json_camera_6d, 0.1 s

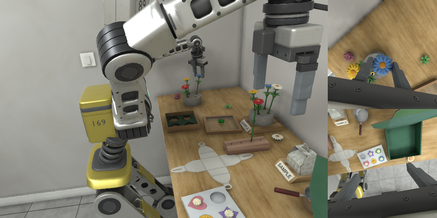R 202 -28 426, 9 90 43, 14 41 -90, 110. L 214 -206 1439, 17 82 55, 70 29 -65, 44. Base. Camera 1418, -9 -90 -43
{"right": {"position": [0.202, -0.028, 0.426], "rotation": [0.986, -0.141, 0.094, 0.145, 0.414, -0.898], "gripper": 0.110}, "left": {"position": [0.214, -0.206, 1.439], "rotation": [0.692, -0.495, 0.525, 0.701, 0.291, -0.650], "gripper": 0.044}, "base": [0.000, 0.000, 0.000]}

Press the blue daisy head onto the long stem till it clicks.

{"right": {"position": [0.202, -0.028, 0.426], "rotation": [0.986, -0.141, 0.094, 0.145, 0.414, -0.899], "gripper": 0.110}, "left": {"position": [0.214, -0.206, 1.440], "rotation": [0.693, -0.494, 0.525, 0.701, 0.290, -0.652], "gripper": 0.056}, "base": [0.000, 0.000, 0.000]}
